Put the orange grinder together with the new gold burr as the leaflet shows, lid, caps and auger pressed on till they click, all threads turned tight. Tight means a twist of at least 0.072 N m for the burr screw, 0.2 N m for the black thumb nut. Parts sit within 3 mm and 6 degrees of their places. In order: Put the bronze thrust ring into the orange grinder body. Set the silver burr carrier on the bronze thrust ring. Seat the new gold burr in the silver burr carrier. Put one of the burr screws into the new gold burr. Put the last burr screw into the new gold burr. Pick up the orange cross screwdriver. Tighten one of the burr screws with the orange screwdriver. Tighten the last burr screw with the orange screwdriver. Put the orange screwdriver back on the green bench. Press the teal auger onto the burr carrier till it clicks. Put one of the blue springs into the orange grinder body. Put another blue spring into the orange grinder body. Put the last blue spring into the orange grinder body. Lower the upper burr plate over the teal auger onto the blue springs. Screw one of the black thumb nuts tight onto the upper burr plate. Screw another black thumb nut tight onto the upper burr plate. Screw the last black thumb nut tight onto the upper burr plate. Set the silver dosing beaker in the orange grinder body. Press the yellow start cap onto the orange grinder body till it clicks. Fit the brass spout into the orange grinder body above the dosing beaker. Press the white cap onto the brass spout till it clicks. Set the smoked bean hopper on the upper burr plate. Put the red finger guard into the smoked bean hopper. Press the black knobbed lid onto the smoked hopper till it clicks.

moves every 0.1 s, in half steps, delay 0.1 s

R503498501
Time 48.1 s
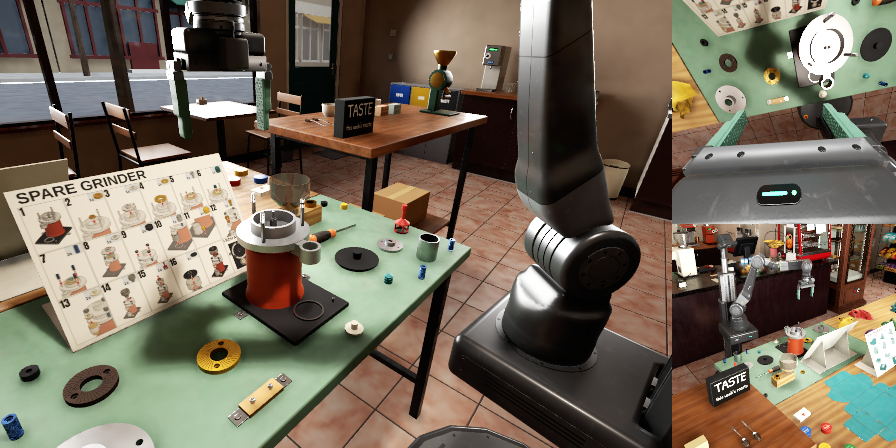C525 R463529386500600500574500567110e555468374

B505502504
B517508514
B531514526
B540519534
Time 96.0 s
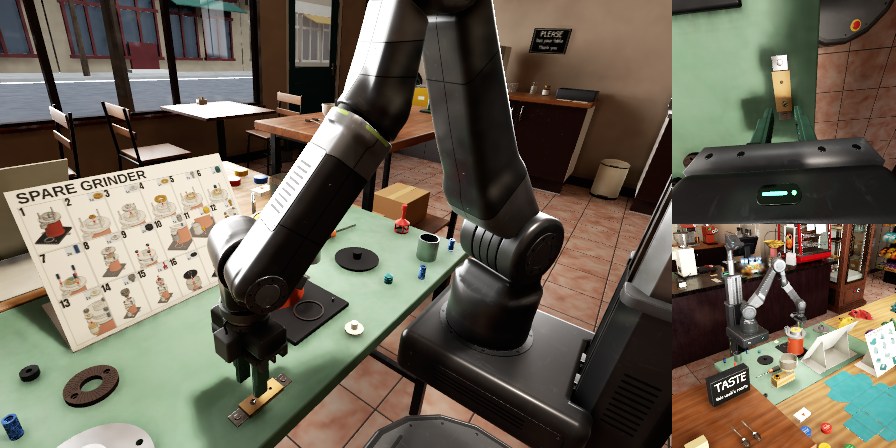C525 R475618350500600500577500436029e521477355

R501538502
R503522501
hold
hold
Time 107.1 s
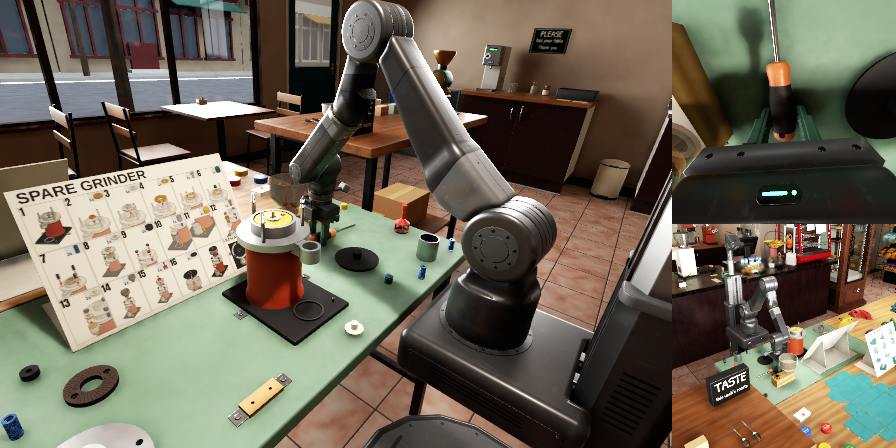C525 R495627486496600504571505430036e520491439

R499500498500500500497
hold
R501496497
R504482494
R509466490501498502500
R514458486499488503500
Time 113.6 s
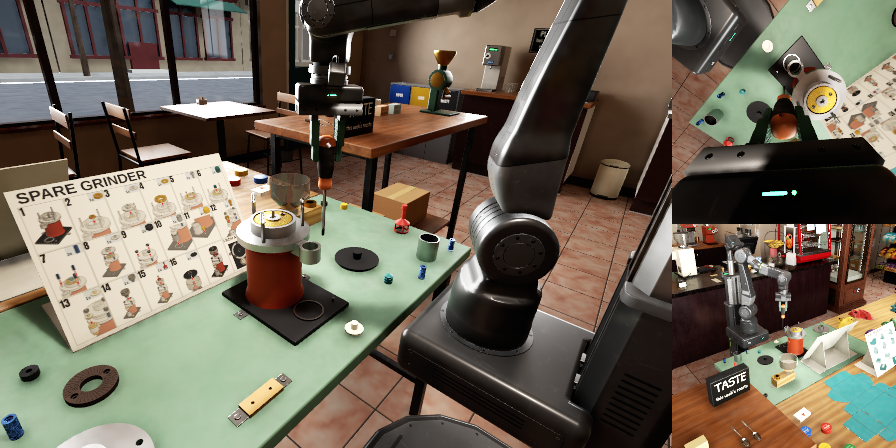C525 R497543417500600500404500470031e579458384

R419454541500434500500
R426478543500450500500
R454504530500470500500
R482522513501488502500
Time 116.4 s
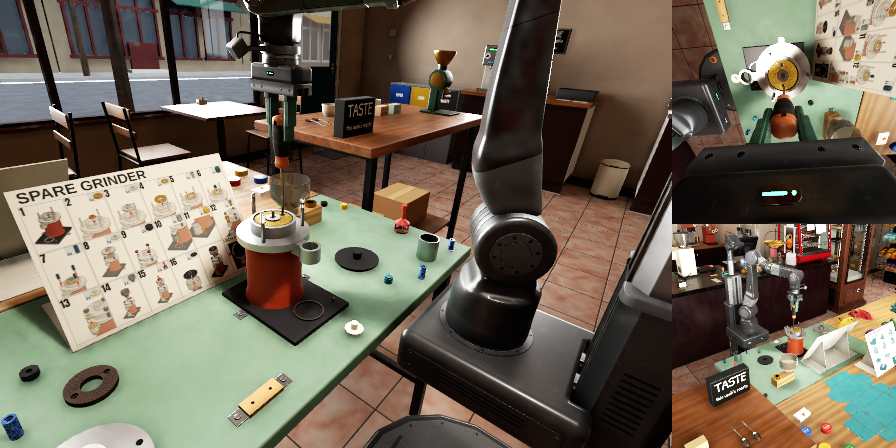C525 R477539427500600500430500571031e559459389

R501500502500612500500
R503500501500612500500
R502500499500614500500
R502500499500614500500
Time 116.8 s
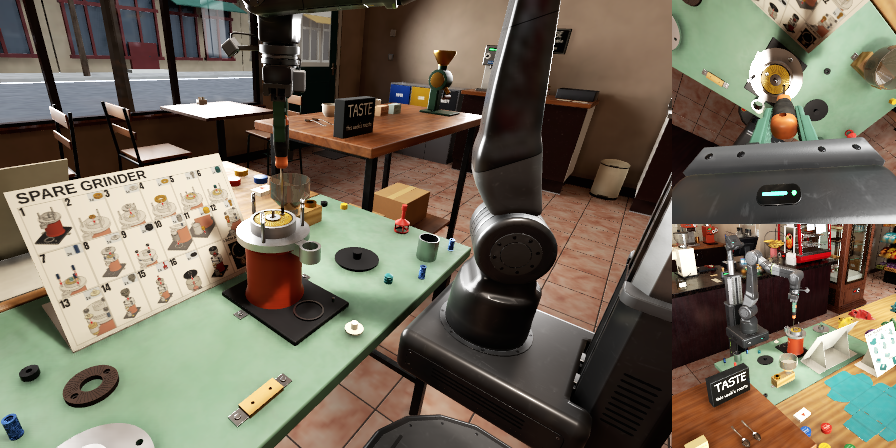C525 R477539427500600500509500600031e559459389

R500500500500614500500
R501500502498614501500
R503500501498614501500
R502502499500614500500
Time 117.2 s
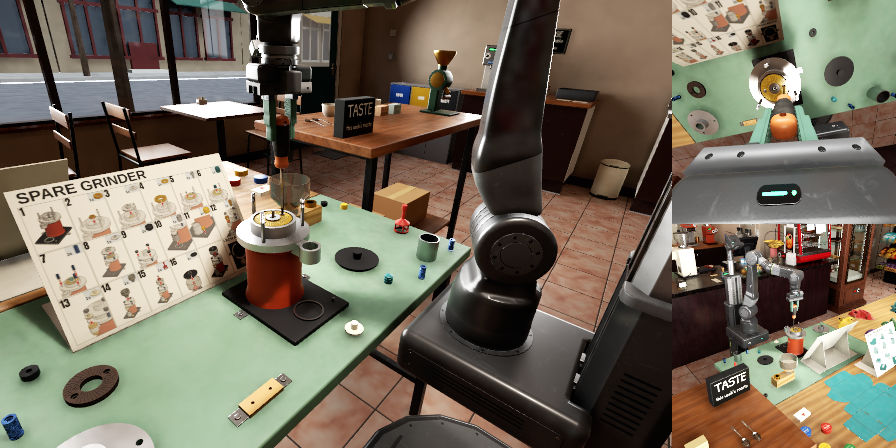C525 R477539427500600501582499557031e558459389

R502502499500614500500
R502500499499612503500
R502502499499612503500
R502502499500614500500
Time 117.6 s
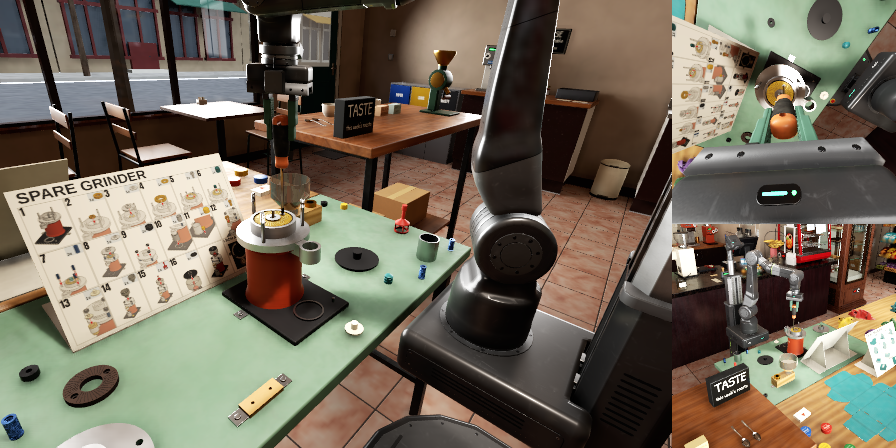C525 R477539427501600500597500475031e558459389

R500502500500614500500
R502502499501614502500
R502502499501614502500
R500502500501606502500
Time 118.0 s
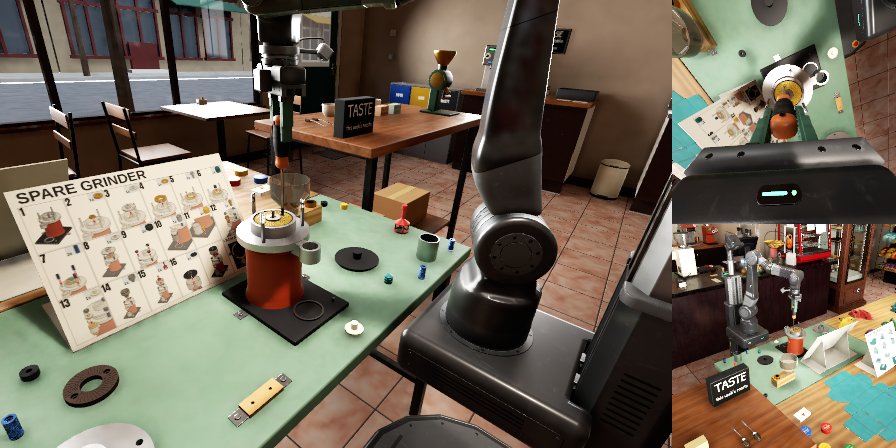C525 R477539427501600500543500410031e558459389

R500502500501566502500
R500502500501522502500
hold
hold
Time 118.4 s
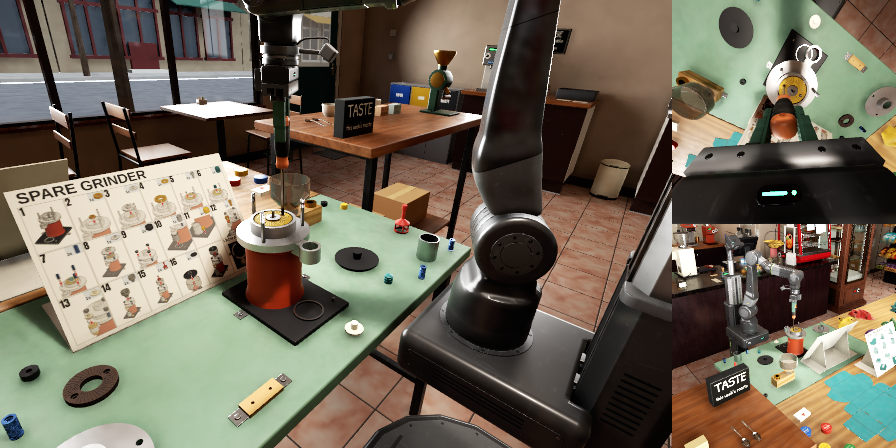C525 R477539427501600500493500400031e558459389

R501492502501494502500
R501486502501480502500
R501486502500444500500
R500492500500408500500
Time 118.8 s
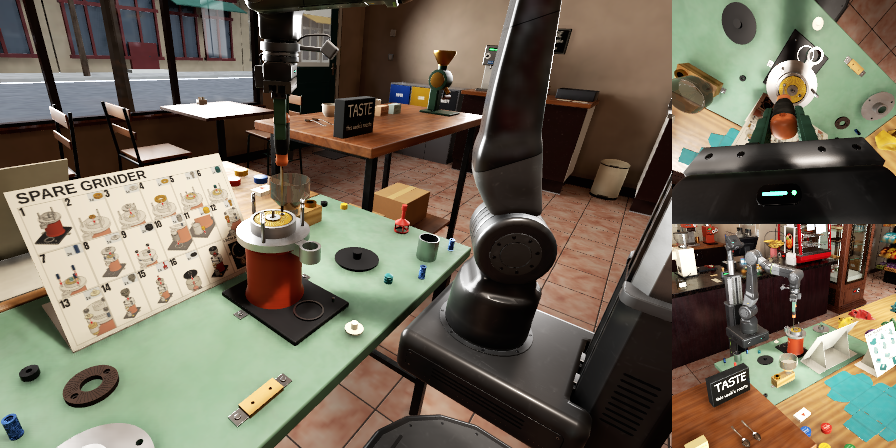C525 R477538427500600500506500400031e559459389

R500498500500392500500
R502498499500388500500
R500498500500388500500
R500498500500390500500
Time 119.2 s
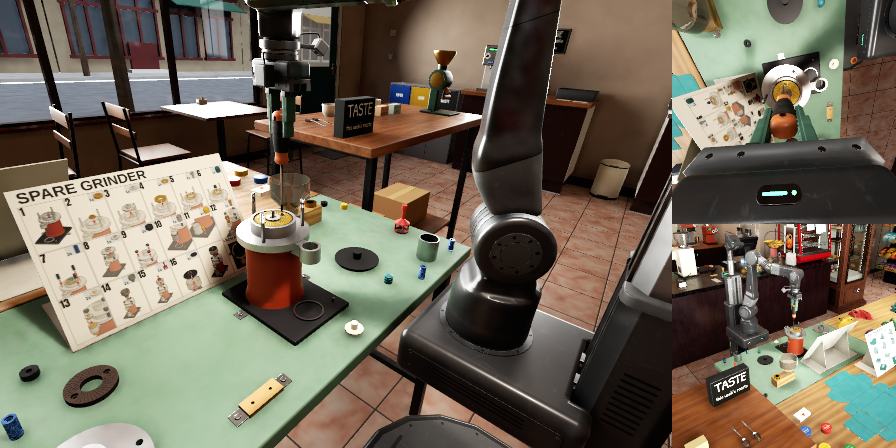C525 R477537427500600500583500445031e559459389

R500500500500390500500
R502500499500388500500
R502498499500388500500
R502498499500388500500
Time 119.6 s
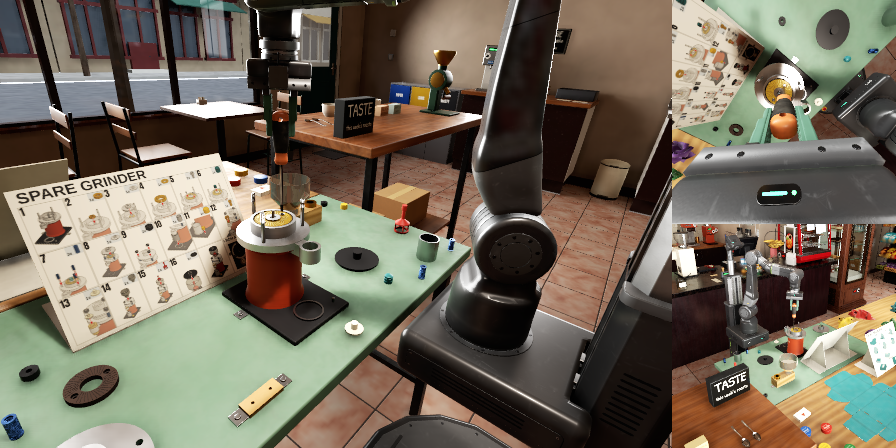C525 R477537427500600500597500526031e559459389

R502498499500388500500
R502498499499390498500
R500498500500390500500
R500500500500388500500
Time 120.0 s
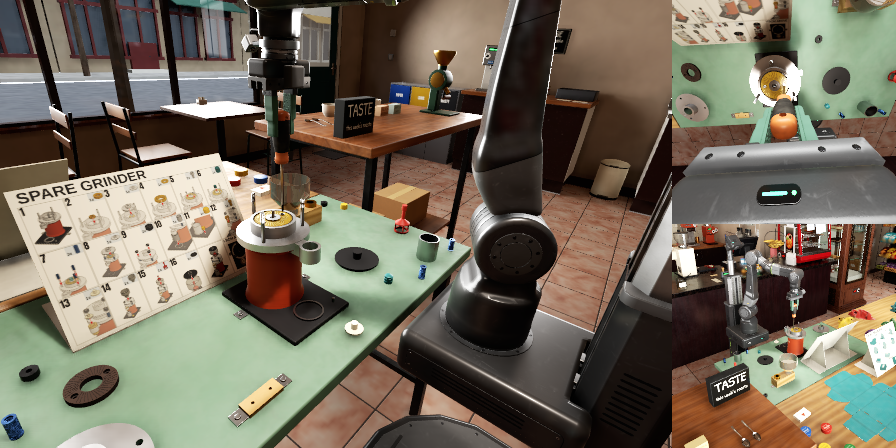C525 R477537427500600500554500584031e559459389

R504500499500388500500
R504498499500388500500
R502498499500388500500
R502498499500388500500
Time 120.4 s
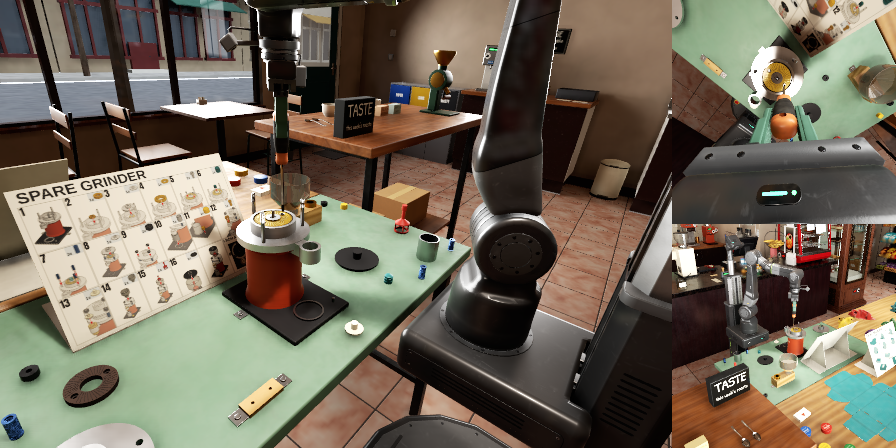C525 R477537427500600500471500596031e559459389

R502500499500388500500
R503498501500388500500
R503498501500390500500
R503500501501398502500
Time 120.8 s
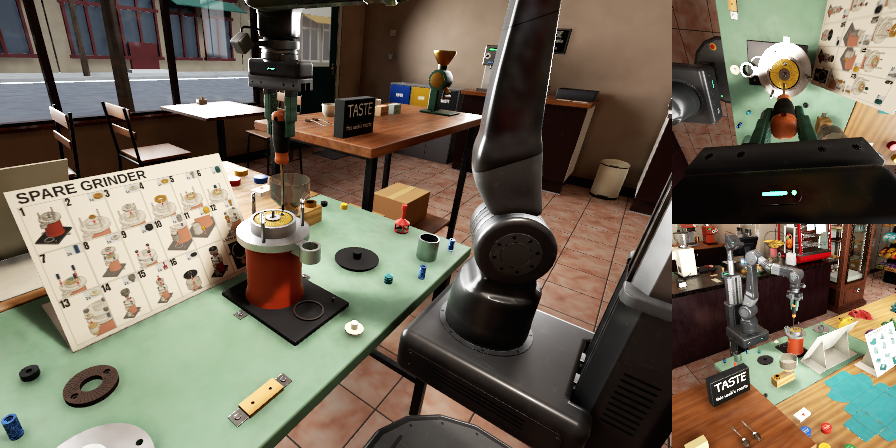C525 R477537427500600500405500532031e559459389

R502504499501436502500
R502508499500478500500
R502510499500496500500
R502508499500506500500
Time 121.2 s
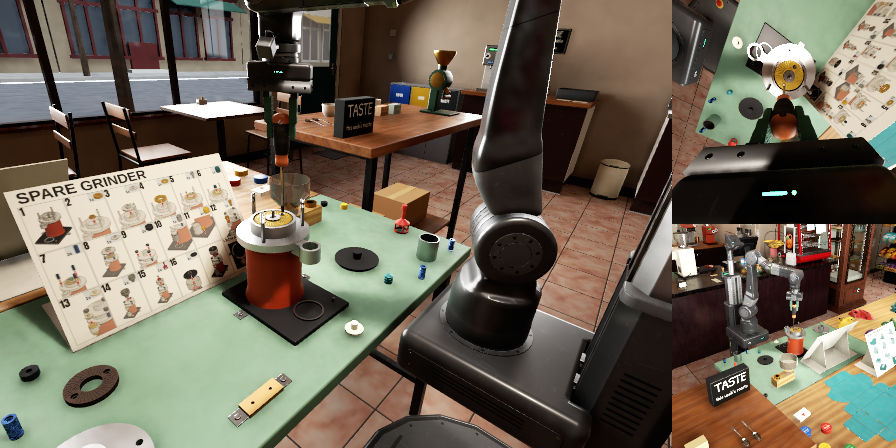C525 R477539427500600500400500503031e559459389

R503504501500548500500
R501502502500592500500
R500502500500610500500
R500502500502612499500
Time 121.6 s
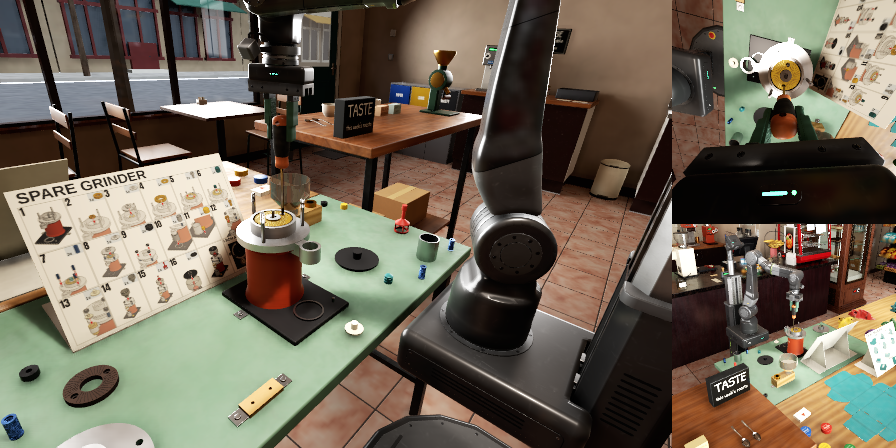C525 R477539427500600499412500548031e559459389

R500502500502614499500
R500502500500614500500
R501502502500614500500
R503502501500614500500
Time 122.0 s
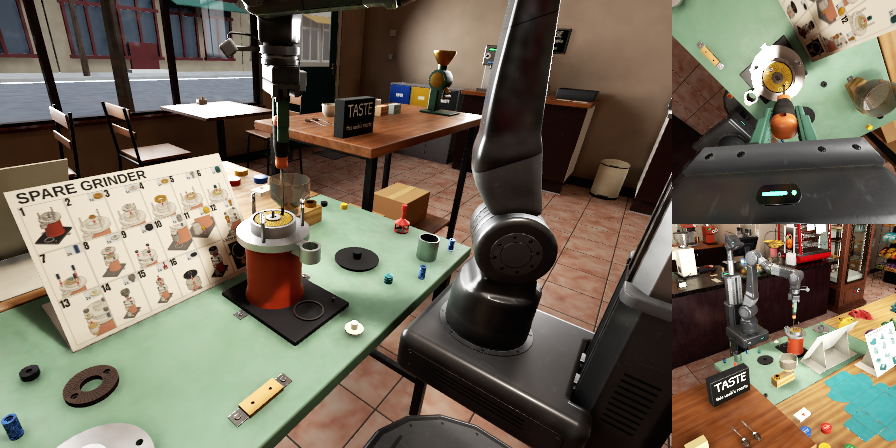C525 R477540427500600500479500598031e558459389

R502502499500614500500
R502502499500614500500
R501502502500614500500
R503502501498614501500
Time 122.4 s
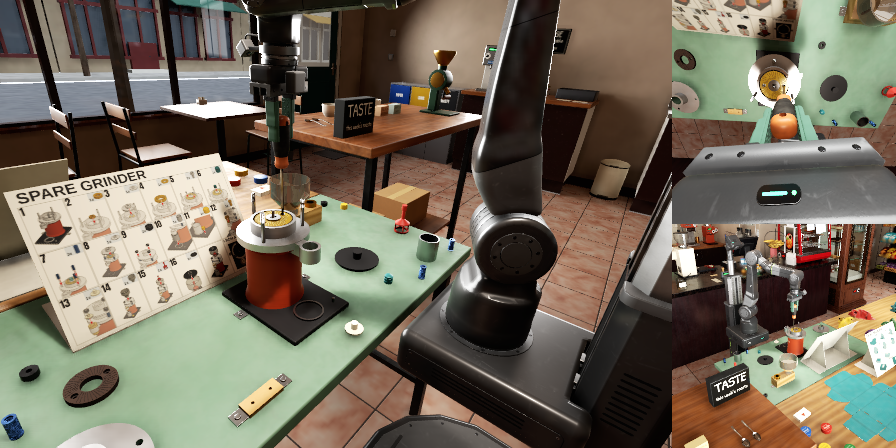C525 R477540427500600501560499580031e558459389

R503502501498614501500
R502502499500614500500
R502502499500614500500
R502502499500614500500
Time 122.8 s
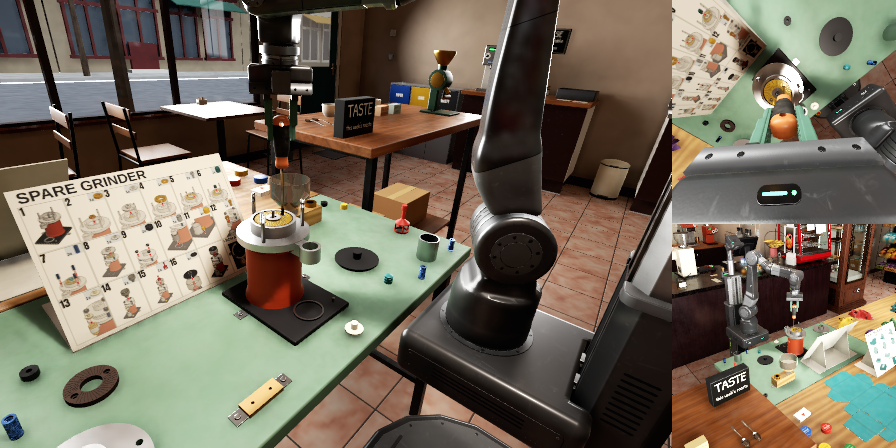C525 R477540428501600501600499506031e558459389

R502502499501614502500
R502502499501614502500
R500502500501614502500
R500502500501614502500
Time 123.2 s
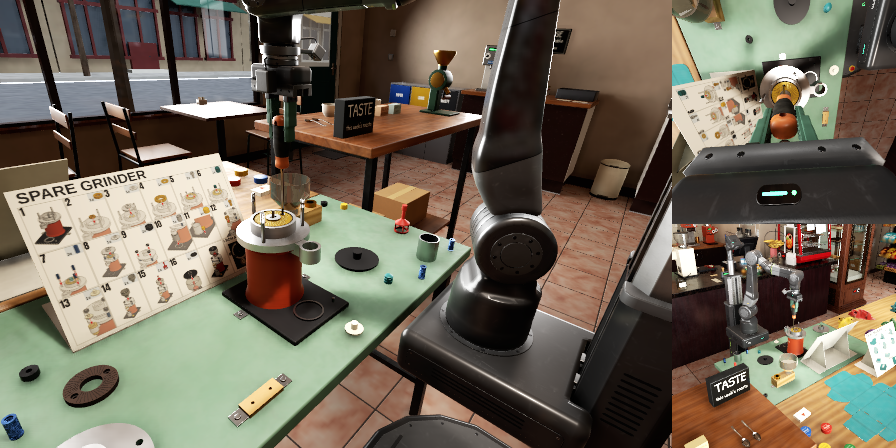C525 R477540428501600500569500428031e558459389

R500502500501612502500
R500502500501606502500
R500502500501566502500
R500502500501524502500
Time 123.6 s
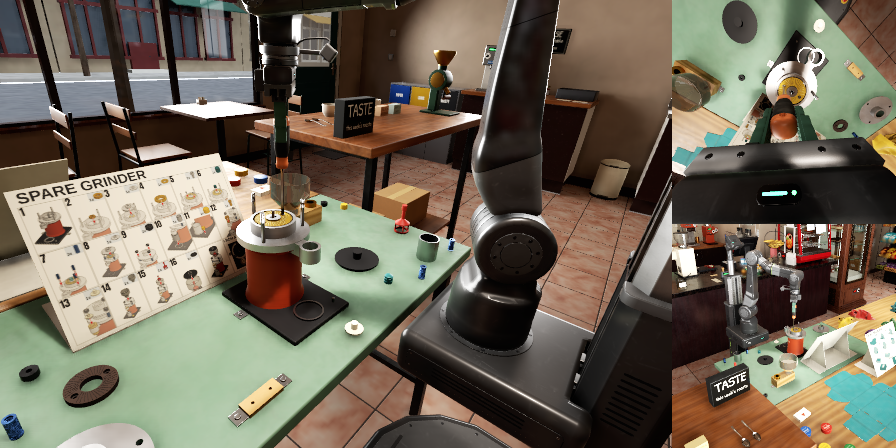C525 R477540427501600500498500400031e558459389

hold
hold
R501494502501494502500
R501488502501480502500
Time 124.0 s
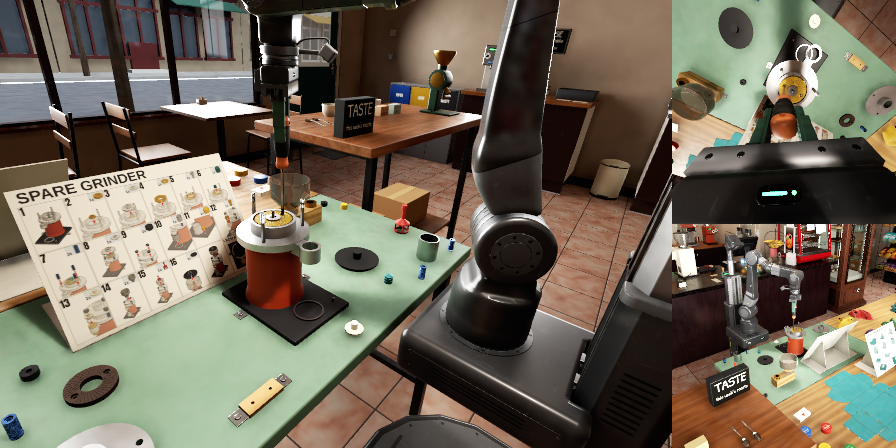C525 R477540427501600500493500400031e558459389

R501488502501444502500
R500492500500408500500
R500496500500392500500
R500498500500388500500
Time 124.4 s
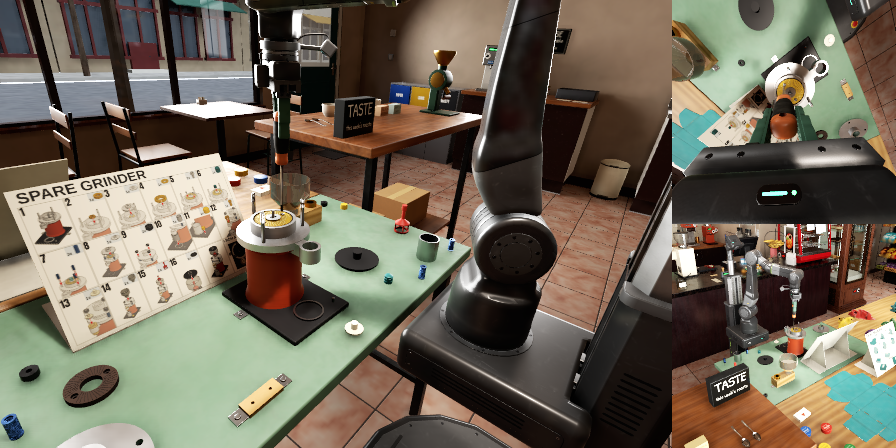C525 R477538428500600500543500410031e559459389

R502498499500388500500
R502498499500390500500
R502500499500390500500
R500500500500388500500
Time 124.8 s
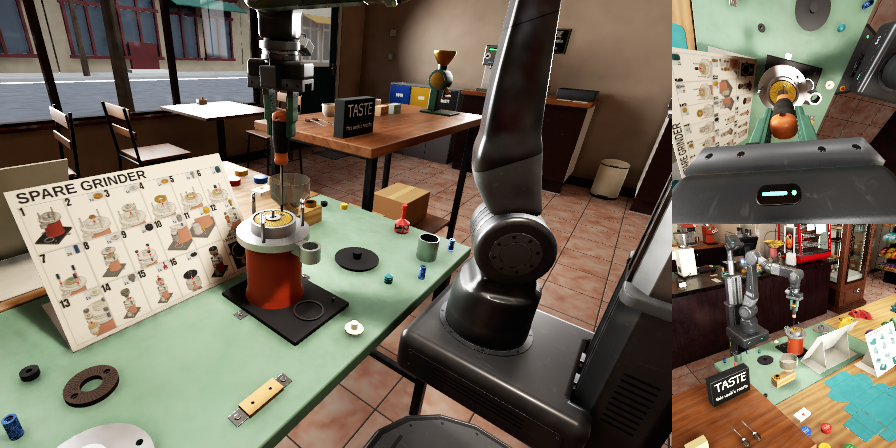C525 R477538428500600500596500473031e559459389

R500498500500388500500
R502498499500388500500
R502498499500388500500
R502498499500388500500
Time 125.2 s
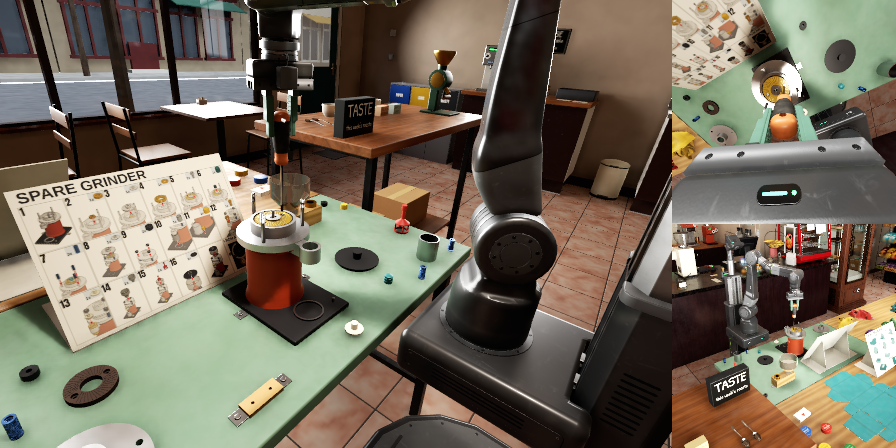C525 R477538428500600500584500555031e559459389

R502498499500388500500
R502500499500390500500
R502500499500390500500
R502498499500388500500
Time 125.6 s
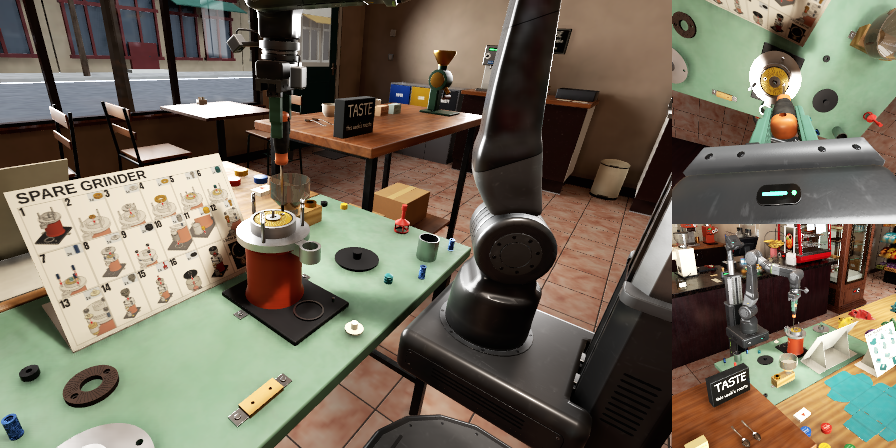C525 R477538427500600500514500599031e559459389

R502498499500388500500
R502498499500388500500
R502500499500388500500
R502500499501388502500
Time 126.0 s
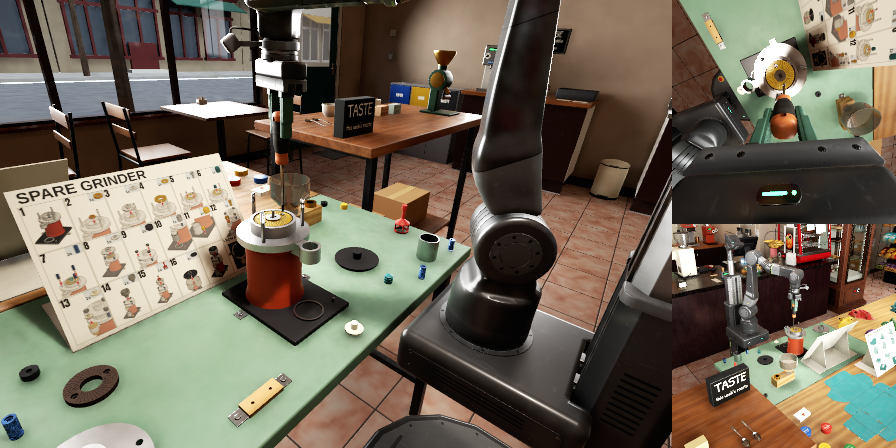C525 R477538427500600500434500575031e559459389

R504498499501388502500
R504498500500396500500
R503504501500436500500
R500508500
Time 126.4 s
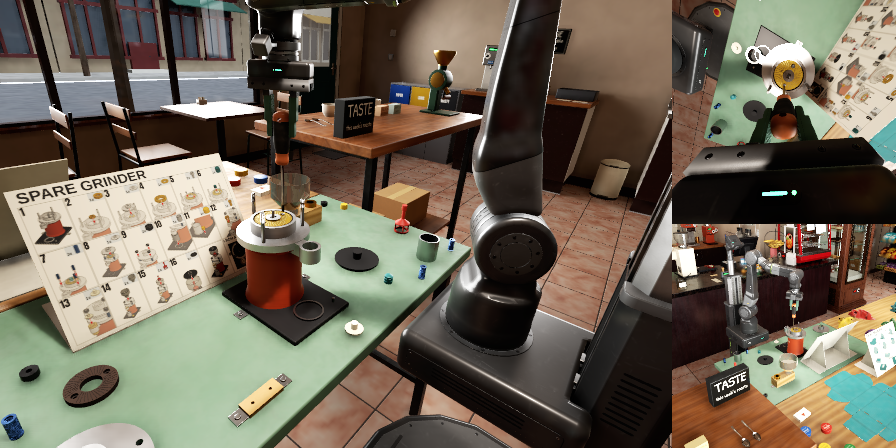C525 R477538427500600500400500507031e559459389

R502510499
R502508499500508500500
R501504502500548500500
R500502500502590499500
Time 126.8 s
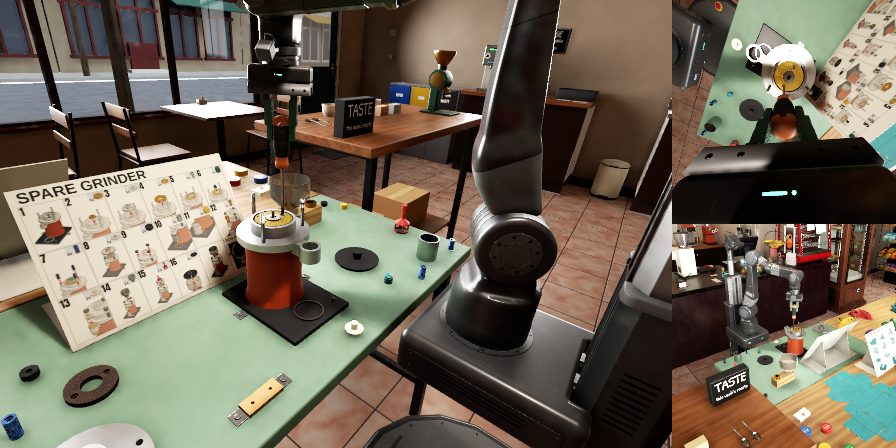C525 R477540427500600499401500511031e558459389

R500502500502610499500
R502502499500614500500
R503502501500614500500
R500502500500614500500
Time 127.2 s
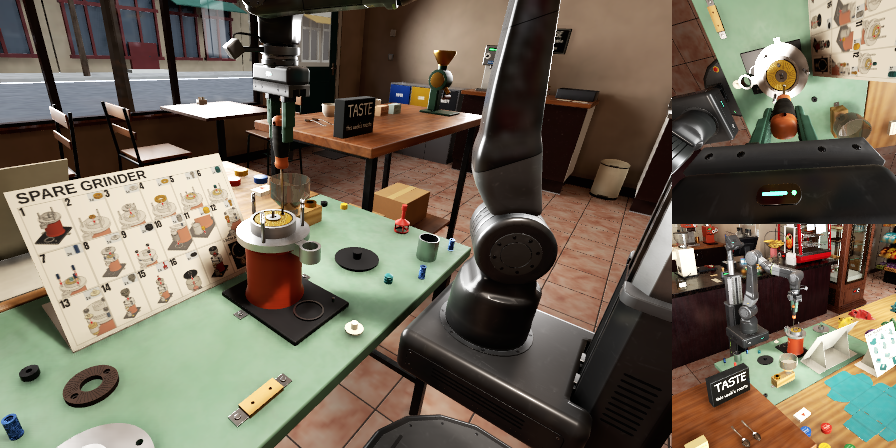C525 R477540427500600500440500580031e558459389

R500502500500614500500
R500504500500614500500
R503504501500616500500
R503502501498616501500
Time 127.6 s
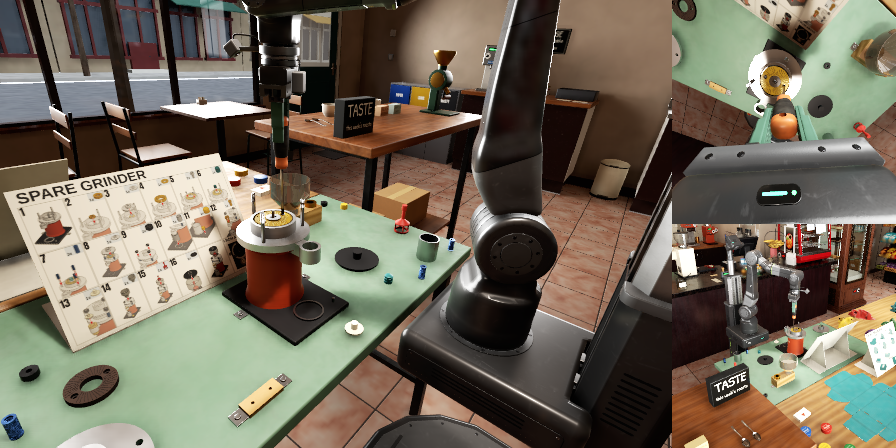C525 R477540427500600501521499598031e558459389

R501502502498614501500
R500504500500614500500
R502504499500614500500
R502504499500614500500
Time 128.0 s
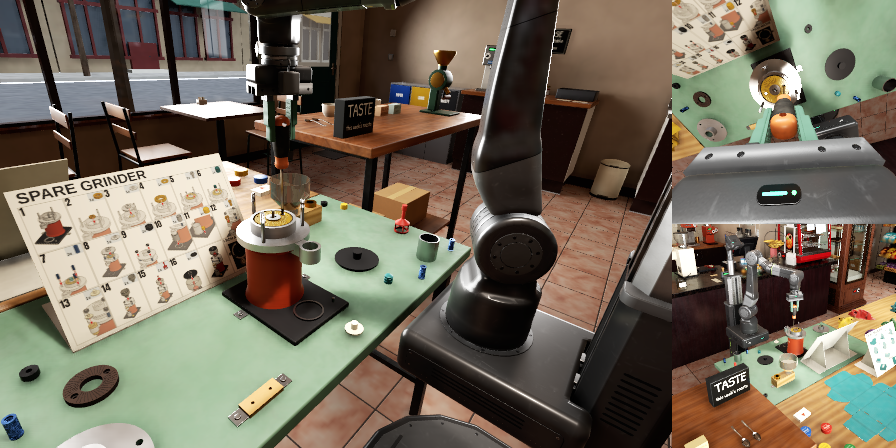C525 R477540428501600501588499548031e558459389

R502504499499616503500
R502504499499616503500
R500504500499614503500
R500504500498614501500
